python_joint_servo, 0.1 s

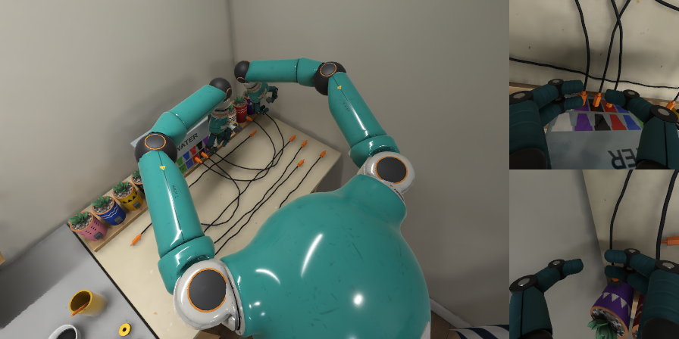R joints 124 49 -104 62 88 -92 -59, 655 -300 106, 3 -50 -86, -9 86 -50, 26, tips 0 -22 129, 12 20 131, -12 21 130. L joints 126 26 -88 62 102 -96 2, 559 -5 104, -5 20 -98, -49 85 20, 25, tips 0 22 129, 12 -21 130, -12 -21 130. Torso joints 381. Base. Camera -28 191 786, 51 -30 -81, -53 -85 -2
right.servo_j([2.170, 0.850, -1.822, 1.078, 1.544, -1.614, -1.021])
right.gripper.move(0.026)
right.move_thumb(0.000, -0.022, 0.129)
right.move_index(0.012, 0.020, 0.131)
right.move_middle(-0.012, 0.021, 0.130)
left.servo_j([2.195, 0.454, -1.536, 1.085, 1.775, -1.669, 0.030])
left.gripper.move(0.025)
left.move_thumb(0.000, 0.022, 0.129)
left.move_index(0.012, -0.021, 0.130)
left.move_middle(-0.012, -0.021, 0.130)
torso.move(0.381)
base.move(0.000, 0.000, 0.000)

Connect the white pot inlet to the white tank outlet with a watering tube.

right.servo_j([2.176, 0.869, -1.821, 1.109, 1.543, -1.613, -1.008])
right.move_thumb(0.000, -0.023, 0.130)
right.move_index(0.012, 0.021, 0.131)
left.servo_j([2.200, 0.456, -1.535, 1.102, 1.775, -1.670, 0.046])
left.move_middle(-0.012, -0.021, 0.131)
base.move(-0.015, -0.007, 0.000)
